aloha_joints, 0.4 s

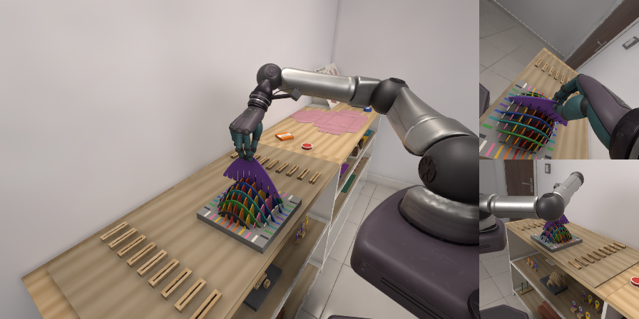R joints 47 83 101 93 -46 77 -57, 479 128 212, -5 10 -99, -24 96 11, 0, tips 15 40 124, 23 53 125, 7 53 125, -10 42 56, -22 42 51. Torso joints 664. Base. Camera 14 503 524, 71 -52 -48, -61 -79 -5
[0.818, 1.454, 1.765, 1.627, -0.800, 1.341, -0.988, 0.00, 0.015, 0.040, 0.124, 0.023, 0.053, 0.125, 0.007, 0.053, 0.125, -0.010, 0.042, 0.056, -0.022, 0.042, 0.051, 0.664, 0.000, 0.000, 0.000]

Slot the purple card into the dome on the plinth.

[0.825, 1.511, 1.714, 1.655, -0.854, 1.299, -1.012, 0.00, 0.017, 0.055, 0.118, 0.022, 0.044, 0.122, 0.005, 0.047, 0.121, -0.010, 0.042, 0.057, -0.021, 0.042, 0.051, 0.663, 0.000, 0.000, 0.000]
